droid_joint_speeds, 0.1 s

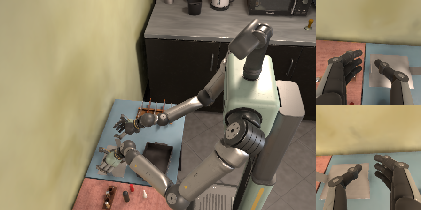R joints 19 10 -42 82 23 -44 111, 699 -80 962, 82 2 -56, 3 -100 1, 30, tips 0 -25 145, 23 23 147, 0 23 147, -23 23 147. L joints 38 27 -54 82 -21 -56 164, 710 141 967, 67 1 -74, 0 -100 -1, 30, tips 0 25 145, 23 -23 147, 0 -23 147, -23 -23 147. Torso joints 919. Base. Camera 233 844 2208, 15 -68 -72, -98 -17 -5

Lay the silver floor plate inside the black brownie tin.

[0.03, -0.03, 0.00, -0.10, -0.02, 0.06, 0.03, 0.76, 0.000, 0.000, 0.000, 0.000, 0.000, 0.000, 0.000, 0.000, 0.000, 0.000, 0.000, 0.000, -0.14, -0.12, 0.21, -0.09, 0.04, -0.01, -0.18, 0.76, 0.000, 0.000, 0.000, 0.000, 0.000, 0.000, 0.000, 0.000, 0.000, 0.000, 0.000, 0.000, 0.007, 0.000, 0.000, 0.00]
